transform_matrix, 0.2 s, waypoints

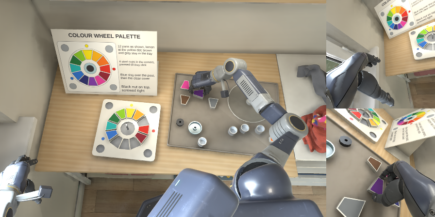R 550 -292 786, 0 0 -100, 44 90 0, 25, tips 15 19 125, 16 74 126, 6 44 68, -10 40 60, -21 40 54. L 316 353 1052, 0 0 -100, -100 0 0, 96, tips 15 12 123, 21 -106 124, 4 -106 125, -13 -107 122, -28 -104 102. Base. Camera 70 39 1847, 39 -13 -91, -33 -95 0
right matrix: -0.897 0.442 0.002 0.550 0.442 0.897 0.003 -0.292 -0.001 0.003 -1.000 0.786; gripper: 0.025; thumb: 0.015 0.019 0.125; index: 0.016 0.074 0.126; middle: 0.006 0.044 0.068; ring: -0.010 0.040 0.060; little: -0.021 0.040 0.054
left matrix: 0.000 -1.000 -0.002 0.316 -1.000 0.000 -0.002 0.353 0.002 0.002 -1.000 1.052; gripper: 0.096; thumb: 0.015 0.012 0.123; index: 0.021 -0.106 0.124; middle: 0.004 -0.106 0.125; ring: -0.013 -0.107 0.122; little: -0.028 -0.104 0.102
base: 0.000 0.000 0.000

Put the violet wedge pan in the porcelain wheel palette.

right matrix: -0.897 0.442 0.002 0.550 0.442 0.897 0.002 -0.291 -0.001 0.003 -1.000 0.807; gripper: 0.010; thumb: 0.016 0.034 0.122; index: 0.017 0.058 0.123; middle: 0.006 0.043 0.065; ring: -0.010 0.041 0.058; little: -0.021 0.040 0.053
left matrix: 0.000 -1.000 -0.001 0.316 -1.000 0.000 -0.002 0.353 0.002 0.001 -1.000 1.052
